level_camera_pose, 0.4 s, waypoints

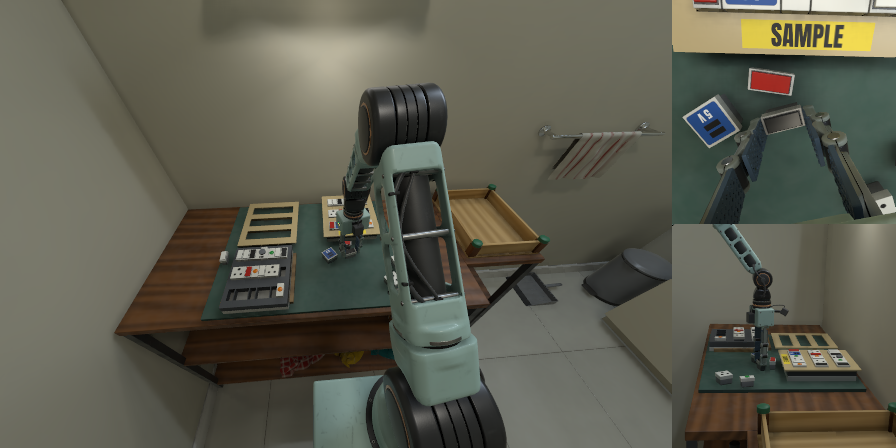R 54 651 528, 0 100 0, 93 0 36, 44. Base. Camera 710, 0 70 71, 100 0 0
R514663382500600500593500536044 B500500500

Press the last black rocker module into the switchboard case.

R513657382500600500593500536033
